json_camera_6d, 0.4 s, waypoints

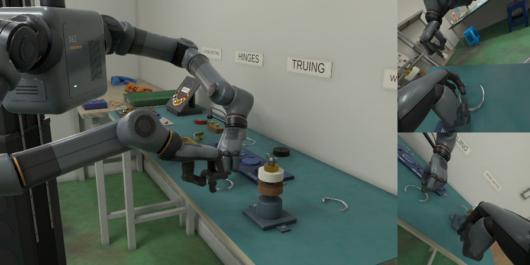R 31 124 848, 33 91 26, 88 -39 25, 0, tips 23 44 81, 24 48 124, 6 44 75, -13 40 67. L 77 122 1066, 2 96 27, 27 -27 93, 7, tips 17 -30 107, 25 -62 109, 6 -44 75, -13 -40 67. Camera 433, -1 -96 -27
{"right": {"position": [0.031, 0.124, 0.848], "rotation": [-0.329, -0.144, 0.933, 0.885, -0.392, 0.252], "gripper": 0.000, "thumb": [0.023, 0.044, 0.081], "index": [0.024, 0.048, 0.124], "middle": [0.006, 0.044, 0.075], "ring": [-0.013, 0.040, 0.067]}, "left": {"position": [0.077, 0.122, 1.066], "rotation": [-0.964, -0.055, 0.260, 0.265, -0.268, 0.926], "gripper": 0.007, "thumb": [0.017, -0.030, 0.107], "index": [0.025, -0.062, 0.109], "middle": [0.006, -0.044, 0.075], "ring": [-0.013, -0.040, 0.067]}}

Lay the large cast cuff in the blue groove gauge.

{"right": {"position": [0.031, 0.125, 0.849], "rotation": [-0.328, -0.144, 0.933, 0.886, -0.390, 0.251], "gripper": 0.000, "thumb": [0.024, 0.044, 0.080], "index": [0.024, 0.047, 0.124], "middle": [0.006, 0.044, 0.075], "ring": [-0.013, 0.041, 0.066]}, "left": {"position": [0.085, 0.123, 1.057], "rotation": [-0.711, -0.177, 0.680, 0.703, -0.198, 0.683], "gripper": 0.007, "thumb": [0.017, -0.029, 0.107], "index": [0.026, -0.062, 0.109], "middle": [0.006, -0.044, 0.075], "ring": [-0.013, -0.040, 0.067]}}
